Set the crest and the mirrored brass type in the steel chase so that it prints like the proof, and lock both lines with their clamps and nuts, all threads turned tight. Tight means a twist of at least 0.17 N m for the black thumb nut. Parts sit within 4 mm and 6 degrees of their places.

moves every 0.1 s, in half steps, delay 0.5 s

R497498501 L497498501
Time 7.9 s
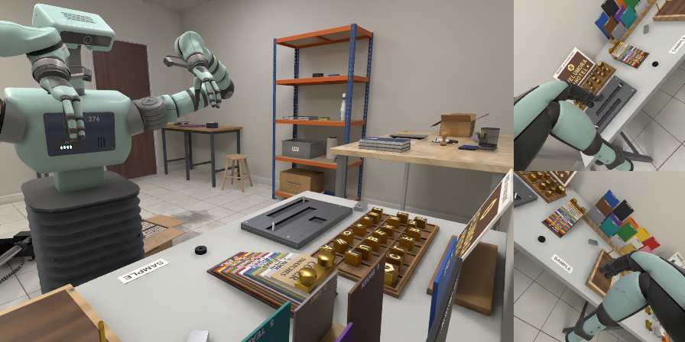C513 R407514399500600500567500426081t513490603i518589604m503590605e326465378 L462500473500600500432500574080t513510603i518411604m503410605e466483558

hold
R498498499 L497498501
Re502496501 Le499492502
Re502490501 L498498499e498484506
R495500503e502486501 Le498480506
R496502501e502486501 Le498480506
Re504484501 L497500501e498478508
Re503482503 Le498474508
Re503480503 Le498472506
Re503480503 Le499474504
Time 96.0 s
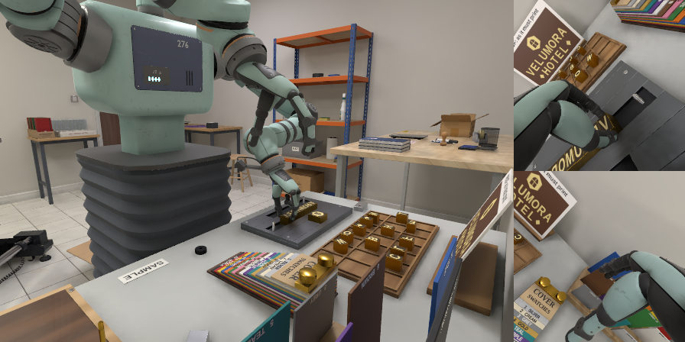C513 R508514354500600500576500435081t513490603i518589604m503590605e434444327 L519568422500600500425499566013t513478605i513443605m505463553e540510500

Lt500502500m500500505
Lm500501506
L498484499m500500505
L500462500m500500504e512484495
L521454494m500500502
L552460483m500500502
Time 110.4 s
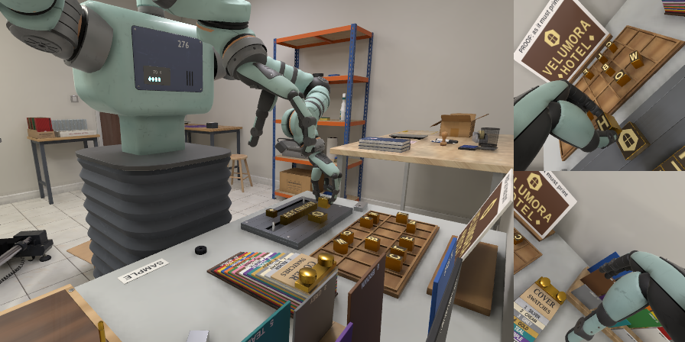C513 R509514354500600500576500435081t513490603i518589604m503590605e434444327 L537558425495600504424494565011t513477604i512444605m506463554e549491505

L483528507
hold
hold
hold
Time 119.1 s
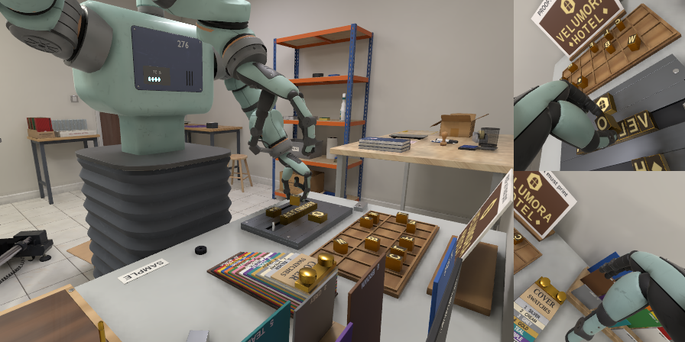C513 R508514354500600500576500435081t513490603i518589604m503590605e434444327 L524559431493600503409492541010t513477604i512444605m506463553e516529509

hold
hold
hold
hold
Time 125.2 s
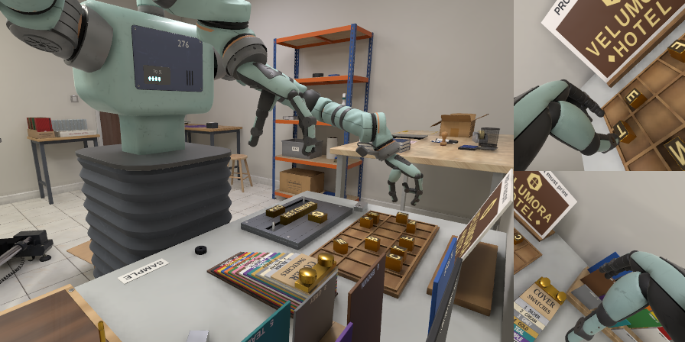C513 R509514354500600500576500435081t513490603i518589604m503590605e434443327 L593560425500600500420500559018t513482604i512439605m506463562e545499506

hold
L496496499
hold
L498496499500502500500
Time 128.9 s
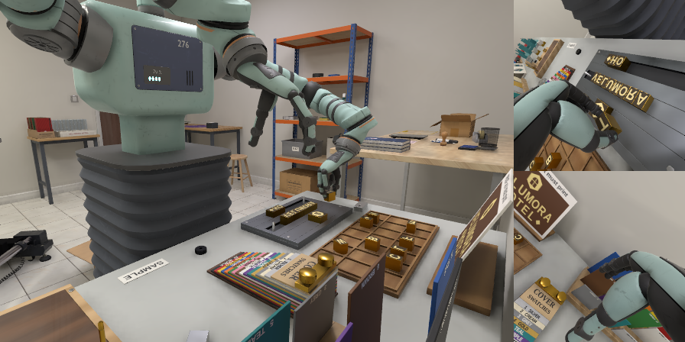C513 R509514354500600500576500435081t513490603i518589604m503590605e434443327 L546558437507600503591492541011t513477604i512444605m506462553e547492509

L443504514501568498500
L446508512501564498500
L459516510501550498500
L475526507500530500500
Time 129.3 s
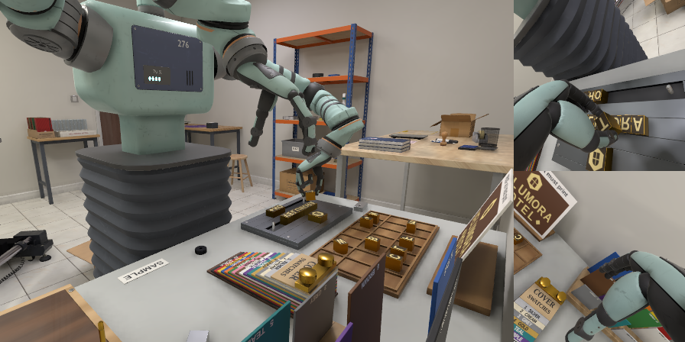C513 R509514354500600500576500435081t513490603i518589604m503590605e434443327 L535559440509600500599491496011t513477604i512444605m506462553e548494505

L486524504500514500500
L495510503
L497500501
hold
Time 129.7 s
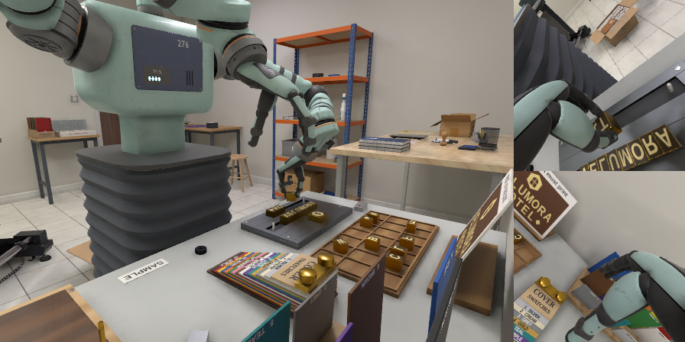C513 R508514354500600500576500435081t513490603i518589604m503590605e434443327 L522561443510599494581489443011t513477604i512444605m506462553e548497497

hold
L499500497
L499506497
L498506499
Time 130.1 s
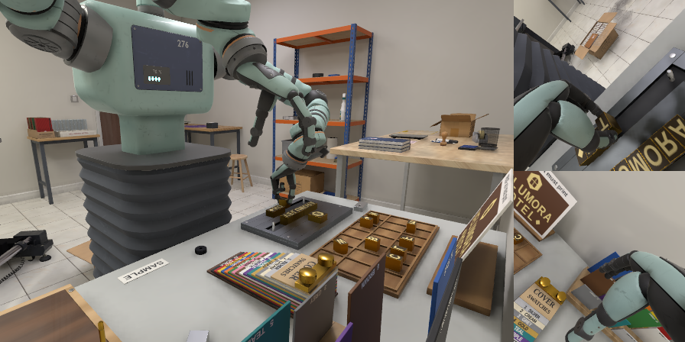C513 R508514354500600500576500435081t513490603i518589604m503590605e434443327 L519565443509599494575489435011t513477604i512444605m506462553e547500496

L497504501
L497502501502500501500
L496500501505500504500
L498500499508500509500
L499502497509500511500
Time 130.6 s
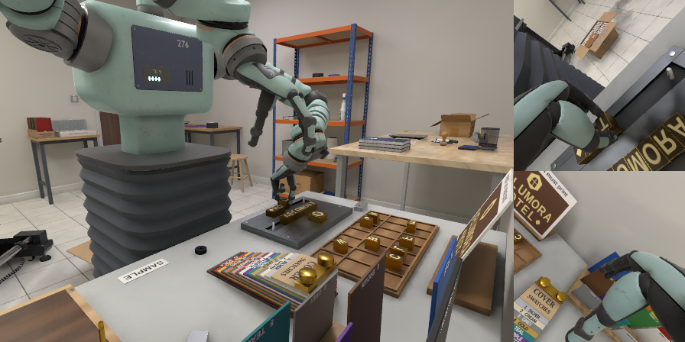C513 R508514354500600500576500435081t513490603i518589604m503590605e434443327 L519567443509599494575489435011t513477604i512444605m506462553e546501495

L499502496506500508500
L499500496505500506500
L497498495
L495498496t500488497
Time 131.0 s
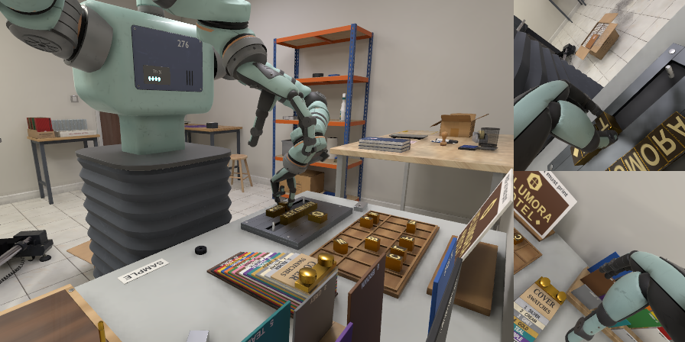C513 R508514354500600500576500435081t513490603i518589604m503590605e434443327 L519568443508600496575491435011t513477604i512444605m506462553e546501495

hold
L498496499
hold
hold
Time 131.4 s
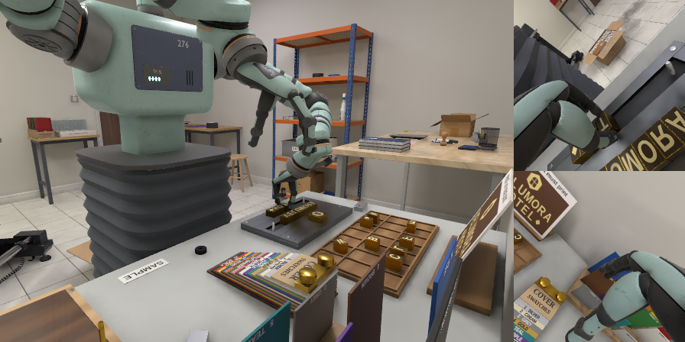C513 R509514354500600500576500435081t513490603i518589604m503590605e434443327 L519569442501600501576500435011t513477604i512444605m506462553e546502491

Lt500491498i502510498
Lt500497499i501503499
Lt500501500i500499500
L498498499t500501500
Lt500502500i500499500
Lt500503500i500498500
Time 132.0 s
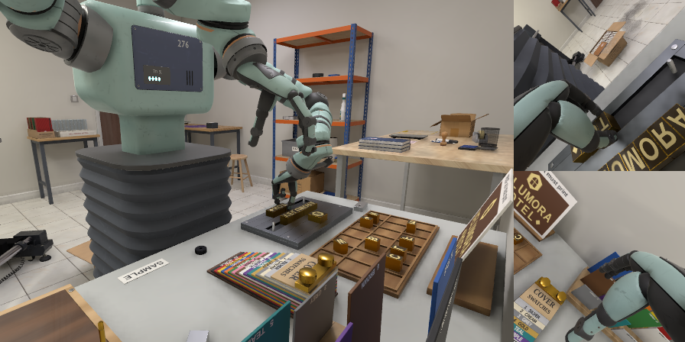C513 R509514354500600500576500435081t513490603i518589604m503590605e434443327 L519569442501600501576500435011t513477604i512444605m506462553e546502491

hold
hold
L497492501i500499500m500501503
L500472500500496500500m500500505
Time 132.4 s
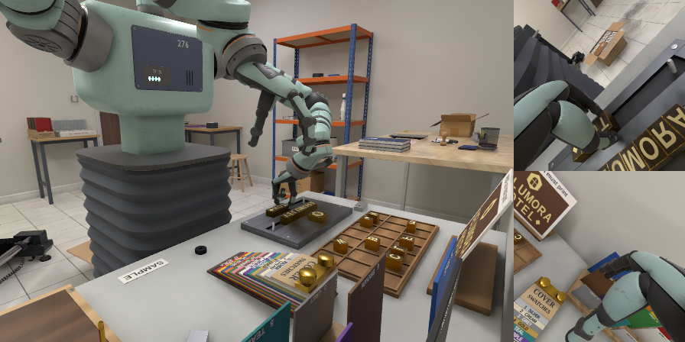C513 R508514354500600500576500435081t513490603i518589604m503590605e434443327 L519569442501600501576500435014t513479604i513442605m506462553e546502490

L505454497501486498500i500499500m500500505
L517460493503462499500m499500505
L529474488503442499500m499501504
L536484486503432499500m500501504
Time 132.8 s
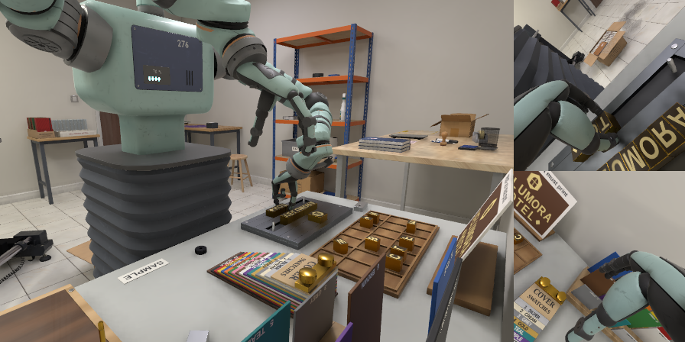C513 R508514354500600500576500435081t513490603i518589604m503590605e434443327 L519568442501600501576500435017t513481604i513440605m506462553e546502491

L536488486502430501500m500500502
L534492485502430501500m500500502
L534494485503430499500
L534494485503430499500
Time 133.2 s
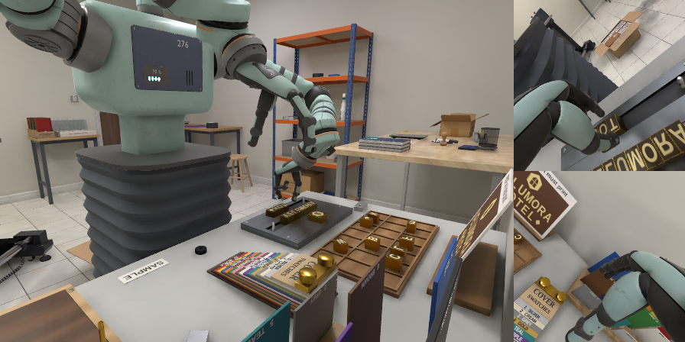C513 R508514354500600500576500435081t513490603i518589604m503590605e434443327 L522561440502600502588500452017t513481604i513440605m505463559e549497493

L534494485502430501500
L534494485502430501500
L535496488502430501500
L535496488501430503500
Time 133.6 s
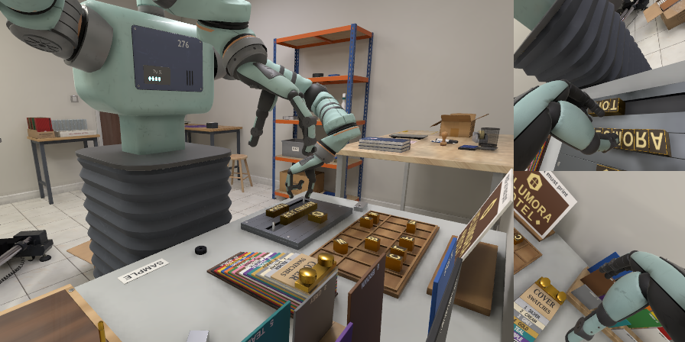C513 R509514354500600500576500435081t513490603i518589604m503590605e434443327 L531559437499600505599500511017t513482604i513439605m505464562e548494502

L534494485501430503500
L534496485502430501500
L533498487500430500500
L533496487499430502500
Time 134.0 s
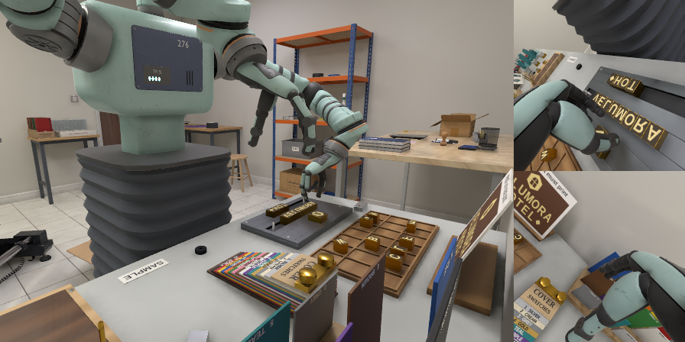C513 R509514354500600500576500435081t513490603i518589604m503590605e434443327 L538559434496600507583500555017t513482604i513439605m505464562e547493508

L531496487499430502500
L533498487499430502500
L532498485499432502500e494508505
L532498485499432502500e491522503
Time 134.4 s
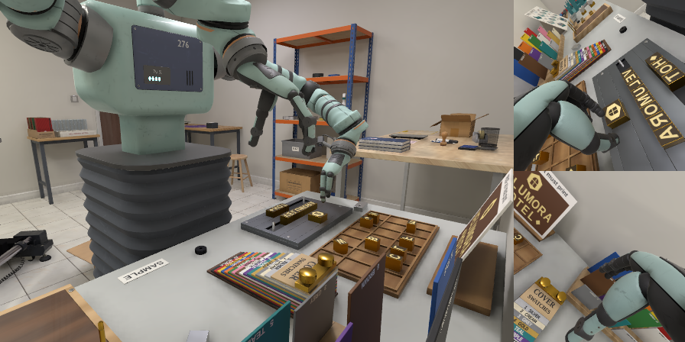C513 R509514354500600500576500435081t513490603i518589604m503590605e434443327 L546559431491599505542500591017t513482604i513439605m505464562e545491514

L531498487499430502500e485538500
L531498487500430500500e483546495
L534496485498428499500
L534496485498428499500
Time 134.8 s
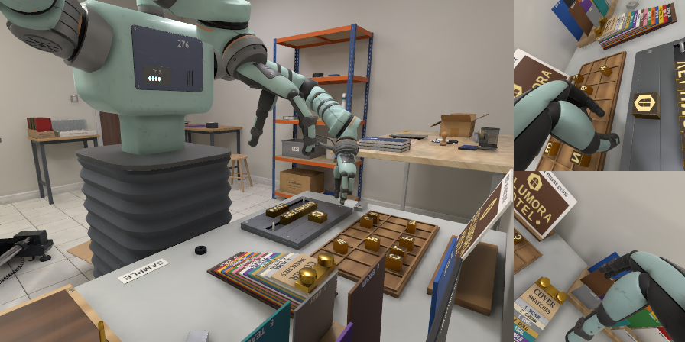C513 R509514354500600500576500435081t513490603i518589604m503590605e434443327 L555559427487599498483500599017t513482604i513439605m505464562e544489518

L533498487498428499500
L533498487498428499500
L531498487500428500500
L532496485500428500500
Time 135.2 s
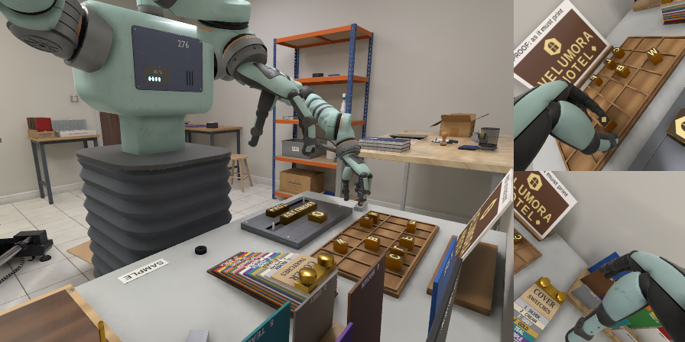C513 R509514354500600500576500435081t513490603i518589604m503590605e434443327 L563558424488599490435500576017t513482604i513439605m505464562e541498517

L530496484499430497500
L530498484499430497500
L530498484499428497500e483536413
L532496485499428497500e485526407
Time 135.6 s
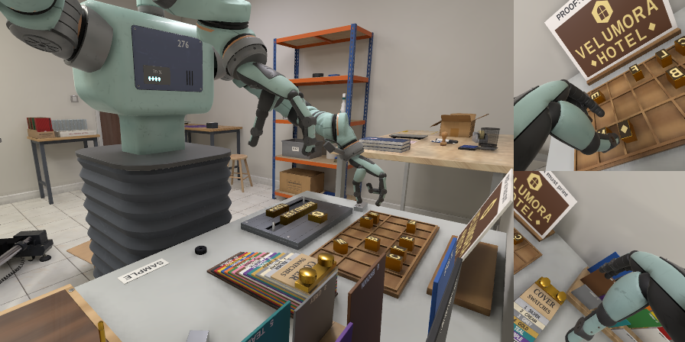C513 R509514354500600500576500435081t513490603i518589604m503590605e434443327 L572559421494598483405499530017t513482604i513439605m505464562e537510509

L532496485501430498500
L528496486501432498500
L525496487501436498500
L521496488501448496500
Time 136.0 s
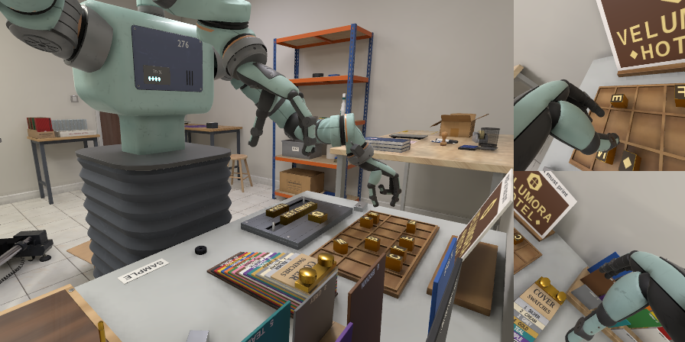C513 R508514354500600500576500435081t513490603i518589604m503590605e434443327 L580559417504598480403499476017t513482604i513439605m505464562e533519493

L514496490501460496500
L506496495501478498500e491492455
hold
hold
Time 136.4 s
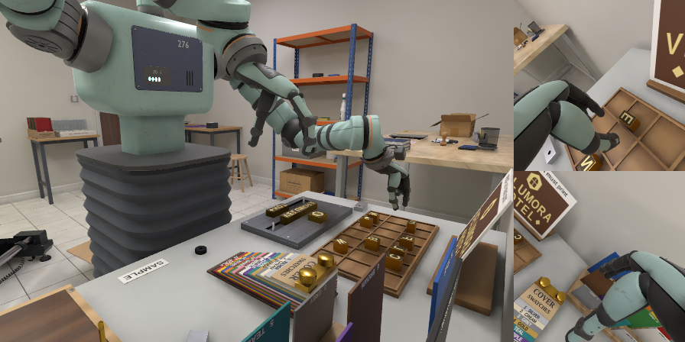C513 R509514354500600500576500435081t513490603i518589604m503590605e434443327 L587559415513598482424499435017t513482604i513439605m505464562e530522477

hold
L503510497
L508522494
L508530494
